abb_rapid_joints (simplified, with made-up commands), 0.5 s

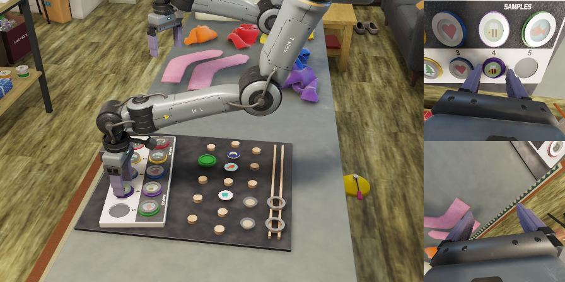R joints 15 4 -16 99 19 -114 32, 490 -188 237, 0 0 -100, 57 82 0, 94. L joints 15 2 7 68 -1 -83 -9, 509 302 51, 0 0 -100, 5 100 0, 53. Torso joints 713. Base. Camera 120 1257 859, 13 -82 -56, -99 -15 -1
T_ROB_R: MoveAbsJ [15.0,3.9,-15.6,99.0,19.2,-113.7,31.5], v10, fine, tool0;
T_ROB_R: g_MoveTo 94.0;
T_ROB_L: MoveAbsJ [15.0,1.8,6.8,67.7,-0.7,-82.9,-8.9], v10, fine, tool0;
T_ROB_L: g_MoveTo 53.3;
Set_torso [712.8];
Set_base [0.0,0.0,0.0];

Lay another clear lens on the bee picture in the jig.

T_ROB_L: MoveAbsJ [15.4,1.1,6.8,66.0,3.8,-81.6,-3.7], v20, fine, tool0;
Set_base [0.0,0.1,0.0];
